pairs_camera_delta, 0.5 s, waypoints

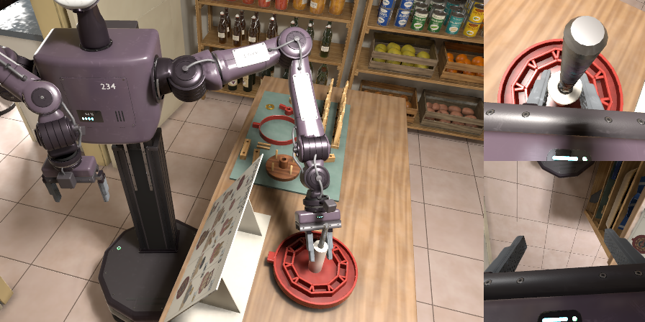R -403 89 988, -2 72 70, 100 0 3, 110. L 207 250 1038, 8 100 3, -99 9 -11, 37. Base. Camera 1856, 2 -72 -70

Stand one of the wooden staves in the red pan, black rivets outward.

R: position x=+1 y=+0 z=+0 | L: position x=+0 y=+2 z=+2 rotation rx=+0.1 ry=+0.0 rz=+0.1 grip=+15 | base forward=+0 left=+0 turn_left=+0.0
